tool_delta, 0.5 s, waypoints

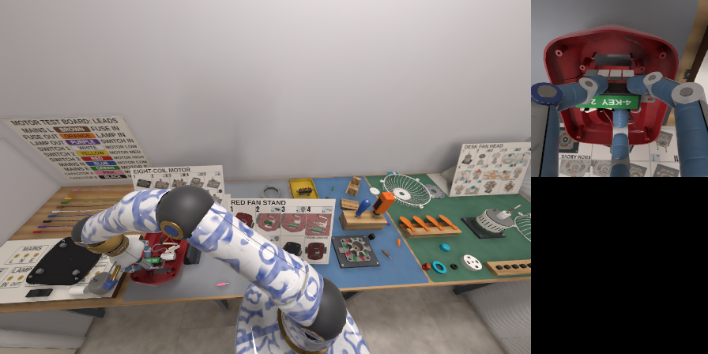R -427 659 227, 2 100 4, -90 0 44, 29, tips 0 -22 145, 17 8 143, -22 14 146. Base. Head -15 45. Camera 1612, 0 71 71, 100 0 0

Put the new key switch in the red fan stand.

R500501519500497502485t500504498i496500499m509493496 B500500500 E501500
